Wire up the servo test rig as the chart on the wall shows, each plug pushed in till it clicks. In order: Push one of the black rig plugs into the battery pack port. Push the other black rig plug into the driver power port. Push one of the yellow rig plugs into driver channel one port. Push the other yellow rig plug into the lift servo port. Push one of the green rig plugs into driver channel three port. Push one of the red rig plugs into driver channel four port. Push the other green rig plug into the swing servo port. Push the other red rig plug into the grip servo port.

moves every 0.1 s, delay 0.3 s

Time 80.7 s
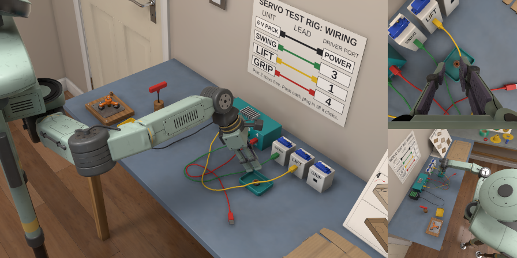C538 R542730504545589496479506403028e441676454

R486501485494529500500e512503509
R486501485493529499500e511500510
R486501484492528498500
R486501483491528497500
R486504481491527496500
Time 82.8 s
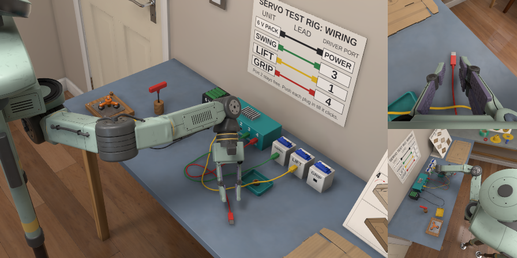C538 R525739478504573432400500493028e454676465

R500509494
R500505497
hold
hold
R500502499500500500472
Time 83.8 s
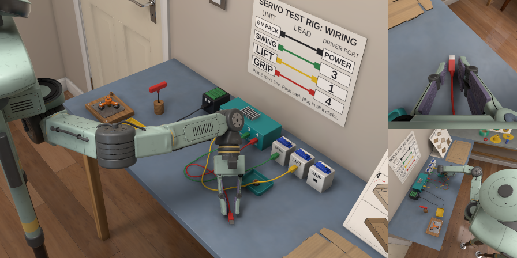C538 R525745473501573432400499497020e453679463

hold
hold
R502497501
R503489501
R505477501500497500500
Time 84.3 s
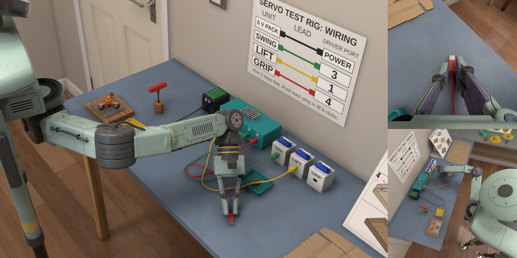C538 R525745473502573432400499496013e453679462

R507467501500490500500
R509465502500482500500
R510466502500475500500
R514469503500471500500e476495481
R518475504500470500500e480513476
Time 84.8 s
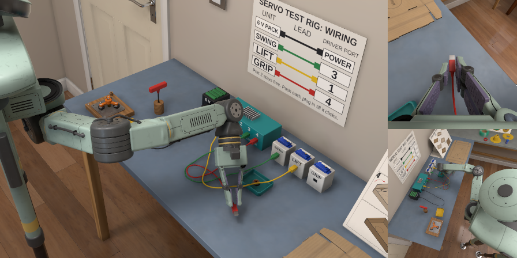C538 R528735473509573433401500487013e451675463

R522483505500470500500e484521477
R526488505499469499500
R527493506500470499500
R528497507500469499500
R527500506500470499500
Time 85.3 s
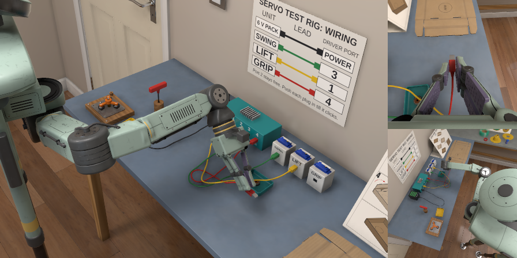C538 R537722475541574446421499439013e441674454

R526501506500470499500
R526500506501469500500
R526501506501469500500
R527502507501469500500
R528503508501469499500
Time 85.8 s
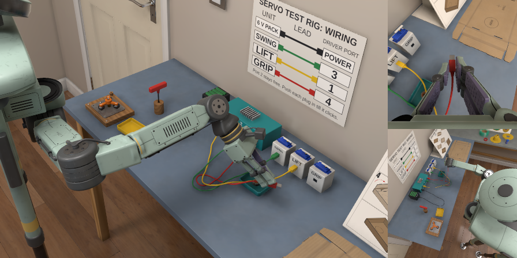C538 R551720479563573475464499407013e435681448

R527506508500469499500
R526511507500470499500
R524517508500470500500
R521523508500470500500
R519529509500473499500
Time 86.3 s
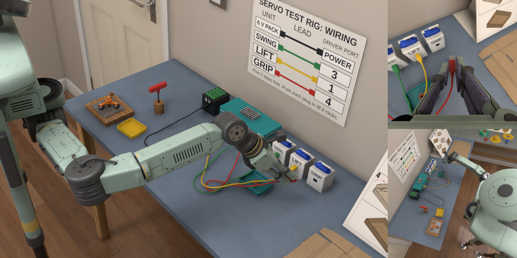C538 R565722482567573513519499402013e438692447

R519533510500479499500
R518527511500487500500
R516517511499494500500
R511505508
R505501504
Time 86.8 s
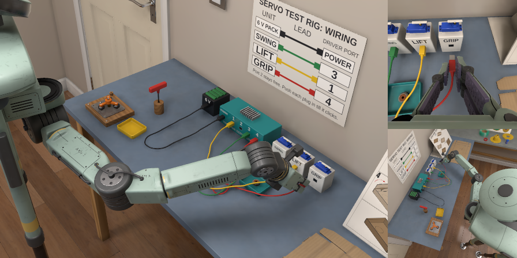C538 R575735487554573542561500420013e452706456

hold
hold
hold
hold
R504500504501501500500
R507499507501502500500
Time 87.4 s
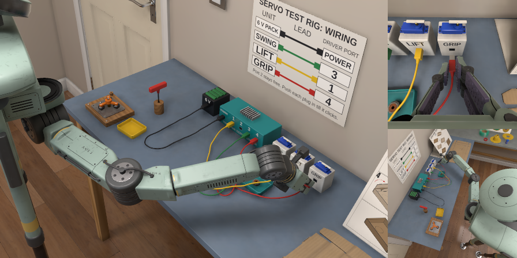C538 R579738489553573542563499422013e457708461

R507499507
R506500504
R505500504
R505500505
R505500504
R506500505500500499500
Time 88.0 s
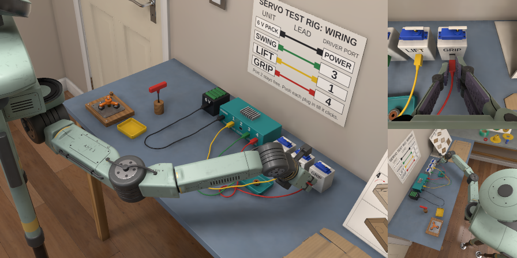C538 R582738492554573542561500421013e459707464

R507500506
R507500506
R508500507
R509501508
hold
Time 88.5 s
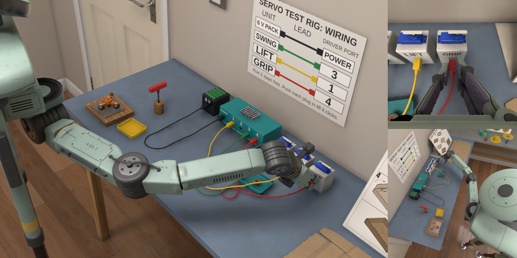C538 R584738493554573542561500421013e462707466

R506502506
hold
hold
R502501503
R499501501501500498511
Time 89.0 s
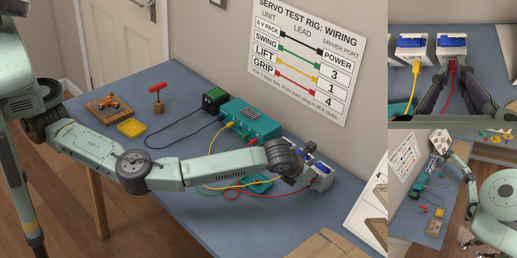C538 R585737494553574541561500421013e463706468

R499501501
hold
hold
hold
R498497497
R494492494
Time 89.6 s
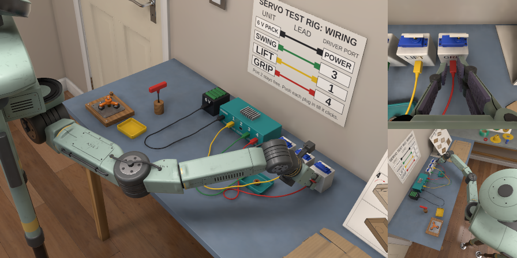C538 R584738494554573542561500421023e462707467

R487483489
R482476486500500500526
R477469481
R474467479
R475469479
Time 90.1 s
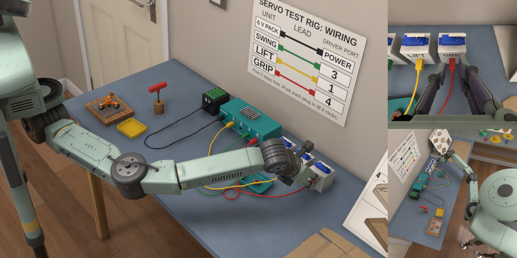C538 R582734492555573542561500421024e460706464

R478473482
R484481488
R490488492
R496494496
hold
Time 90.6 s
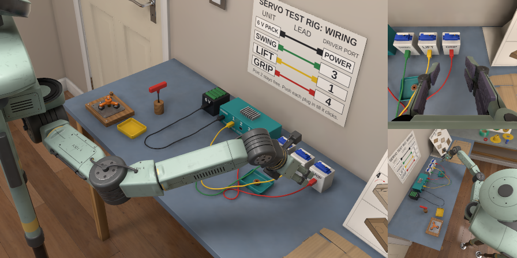C538 R570719482555572542561499421050e449699454

hold
hold
hold
hold
hold
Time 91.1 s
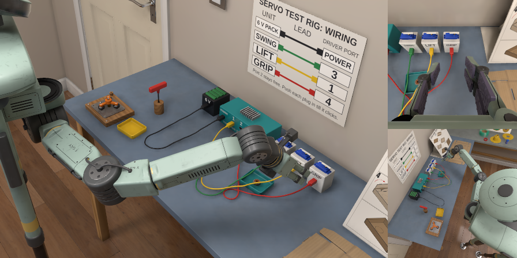C538 R567715480555573542561500421050e447698452

hold
hold
hold
hold
hold
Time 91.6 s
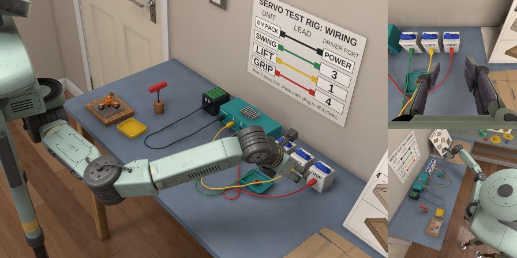C538 R567715480555573542561500421050e447698452

hold
hold
hold
hold
hold
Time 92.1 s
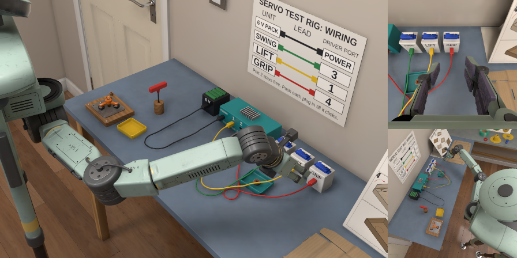C538 R567715480555573542561500421050e447698452

done
